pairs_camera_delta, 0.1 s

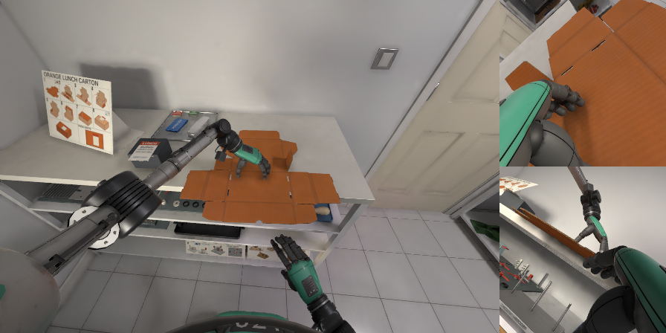R 94 285 565, -38 -10 92, -27 -94 -22, 96, tips 16 -12 123, 22 106 124, 4 107 125, -13 107 122, -27 101 104. L 8 34 694, 1 72 70, -100 -2 4, 88, tips 15 5 124, 21 -98 126, 5 -99 125, -12 -100 122, -28 -98 106. Base. Head 3 43. Camera 1427, 0 -71 -70

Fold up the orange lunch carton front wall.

R: position x=-7 y=-18 z=+18 thumb thumb_x=+0 thumb_y=+1 thumb_z=+0 index index_x=+0 index_y=+0 index_z=+0 middle middle_x=+0 middle_y=+0 middle_z=+0 ring ring_x=+0 ring_y=+0 ring_z=+0 little little_x=-1 little_y=+3 little_z=-1 | L: position x=-1 y=+6 z=+6 rotation rx=-0.4 ry=-0.6 rz=+0.4 grip=-1 thumb thumb_x=+0 thumb_y=-2 thumb_z=+0 index index_x=+0 index_y=-1 index_z=+0 middle middle_x=-1 middle_y=+0 middle_z=+1 ring ring_x=+0 ring_y=+0 ring_z=+0 little little_x=+1 little_y=-1 little_z=-1 | base forward=+0 left=+0 turn_left=+0.0
